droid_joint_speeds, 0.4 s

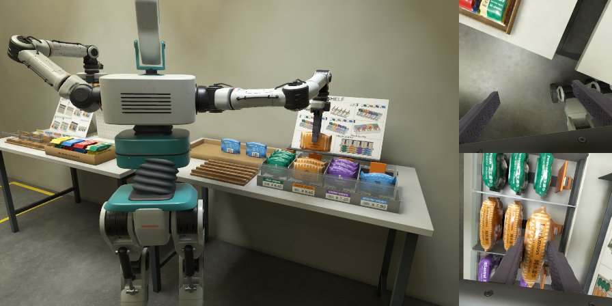R joints 81 124 -73 90 -85 99 -93, 134 -685 204, 0 0 -100, 87 -50 0, 40. L joints -22 126 35 107 124 -88 34, 396 332 292, 0 0 -100, 0 -100 0, 128. Torso joints 357. Base. Camera -1118 -205 531, 95 -8 -30, -7 -100 2

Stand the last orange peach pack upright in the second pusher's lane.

[0.06, 0.03, -0.29, 0.07, -0.03, -0.24, 0.01, 0.70, 0.00, 0.00, 0.00, 0.00, 0.00, 0.00, 0.00, 0.00, -0.001, 0.000, 0.000, 0.000]
